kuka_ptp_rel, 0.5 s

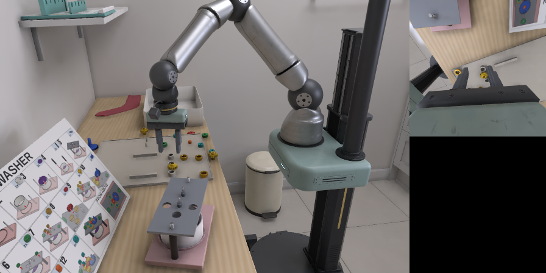R joints 26 37 57 105 -36 58 -29, 512 140 940, 0 1 -100, 97 -26 0, 44. Torso joints 484. Base. Camera 489 995 1372, -9 -90 -42, -99 11 -3

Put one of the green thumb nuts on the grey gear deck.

PTP_REL {A1 13.93, A2 0.56, A3 -0.71, A4 2.11, A5 -1.30, A6 -2.19, A7 -12.73}
